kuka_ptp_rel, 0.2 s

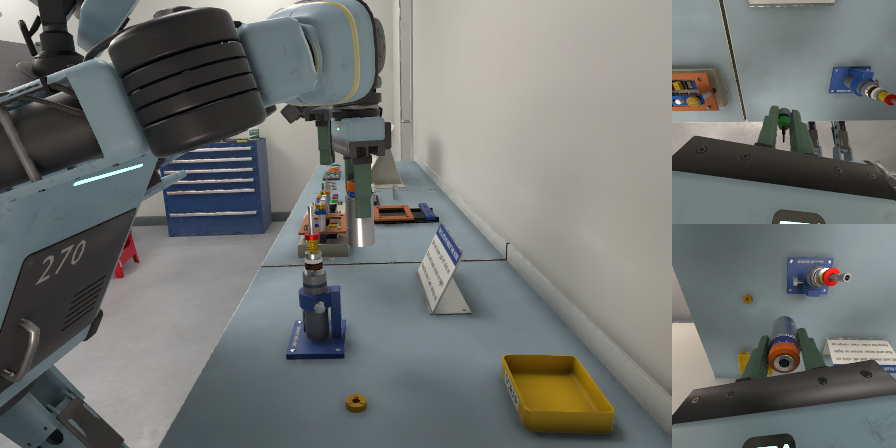R joints 135 4 -87 76 -76 98 -123, 501 39 240, 0 -1 -100, -30 95 -1, 38. L joints 145 64 -91 113 111 -106 42, 426 325 275, -1 0 -100, -18 -98 0, 16. Torso joints 379. Base. Camera 543 -631 386, -11 96 -25, 99 10 -4

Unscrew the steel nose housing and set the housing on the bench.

R: PTP_REL {A1 -2.59, A2 1.83, A3 -2.26, A4 -0.13, A5 -2.11, A6 -2.49, A7 5.26}
R: GRIP(0.0)
L: GRIP(0.0)
